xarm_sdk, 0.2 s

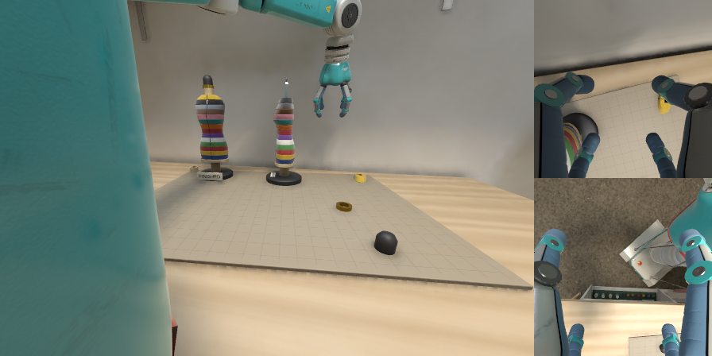R 312 -222 369, -28 -20 -94, -9 98 -19, 126, tips 0 -73 123, 72 0 123, 0 72 123, -72 0 123. L 630 452 218, 31 22 -92, 94 -20 27, 75, tips 0 44 123, 44 0 123, 0 -44 123, -44 0 123. Base. Head 56 18. Camera 131 77 190, 54 78 -31, 82 -57 0
right.set_servo_cartesian([312.0, -221.8, 369.1, -168.8, -17.2, -178.0])
right.set_gripper_position(850)
right.move_thumb(0.0, -72.5, 123.2)
right.move_index(72.4, 0.0, 123.3)
right.move_middle(0.0, 72.4, 123.3)
right.move_ring(-72.4, 0.0, 123.3)
left.set_servo_cartesian([630.4, 452.4, 217.7, 163.5, -15.7, 82.8])
left.set_gripper_position(506)
left.move_thumb(0.0, 44.3, 123.2)
left.move_index(44.1, 0.0, 123.1)
left.move_middle(0.0, -44.2, 123.1)
left.move_ring(-44.2, 0.0, 123.0)
base.move(0.0, 0.0, 0.0)
head.move(55.5, 18.2)

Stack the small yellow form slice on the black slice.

right.set_servo_cartesian([312.0, -221.8, 368.1, -168.8, -17.2, -178.0])
right.move_ring(-72.3, 0.0, 123.3)
left.set_servo_cartesian([630.4, 452.4, 217.3, 163.5, -15.7, 82.8])
left.set_gripper_position(509)
left.move_thumb(0.0, 44.4, 123.2)
left.move_index(44.4, 0.0, 123.1)
left.move_ring(-44.2, 0.0, 123.1)
base.move(0.1, 0.0, 0.0)
head.move(55.4, 18.3)
